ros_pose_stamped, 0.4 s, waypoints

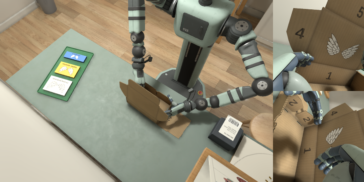R 534 -88 957, 31 -14 -94, 60 79 8, 43, tips 13 12 104, 18 68 105, 3 68 105, -11 68 102. L 527 71 919, 8 -96 -28, -99 -4 -14, 81, tips 21 25 95, 18 -104 95, 5 -104 96, -4 -106 91. Base. Camera 952 234 1878, -38 -30 -88, -58 82 -3
right_pose: {position: {x: 0.5336, y: -0.0876, z: 0.9567}, orientation: {x: 0.321, y: 0.931, z: -0.017, w: 0.173}}
right_gripper: {position: 0.0433}
right_thumb: {thumb_x: 0.0133, thumb_y: 0.0117, thumb_z: 0.1040}
right_index: {index_x: 0.0176, index_y: 0.0676, index_z: 0.1051}
right_middle: {middle_x: 0.0032, middle_y: 0.0677, middle_z: 0.1050}
right_ring: {ring_x: -0.0105, ring_y: 0.0675, ring_z: 0.1024}
left_pose: {position: {x: 0.5274, y: 0.0710, z: 0.9194}, orientation: {x: 0.546, y: -0.582, z: 0.471, w: 0.374}}
left_gripper: {position: 0.0806}
left_thumb: {thumb_x: 0.0206, thumb_y: 0.0255, thumb_z: 0.0945}
left_index: {index_x: 0.0180, index_y: -0.1039, index_z: 0.0952}
left_middle: {middle_x: 0.0052, middle_y: -0.1039, middle_z: 0.0964}
left_ring: {ring_x: -0.0044, ring_y: -0.1064, ring_z: 0.0912}
base: {forward: 0.0000, left: 0.0000, turn_left: 0.000}

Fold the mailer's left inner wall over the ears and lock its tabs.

right_pose: {position: {x: 0.5347, y: -0.0663, z: 0.9568}, orientation: {x: 0.528, y: 0.848, z: 0.006, w: 0.051}}
right_gripper: {position: 0.0438}
right_thumb: {thumb_x: 0.0131, thumb_y: 0.0115, thumb_z: 0.1040}
right_index: {index_x: 0.0177, index_y: 0.0676, index_z: 0.1050}
right_middle: {middle_x: 0.0030, middle_y: 0.0680, middle_z: 0.1048}
right_ring: {ring_x: -0.0105, ring_y: 0.0677, ring_z: 0.1024}
left_pose: {position: {x: 0.5265, y: 0.0718, z: 0.9084}, orientation: {x: 0.549, y: -0.579, z: 0.466, w: 0.381}}
left_thumb: {thumb_x: 0.0131, thumb_y: 0.0250, thumb_z: 0.0950}
left_middle: {middle_x: 0.0032, middle_y: -0.1034, middle_z: 0.0959}
left_ring: {ring_x: -0.0105, ring_y: -0.1047, ring_z: 0.0931}
base: {forward: 0.0003, left: 0.0002, turn_left: 0.000}
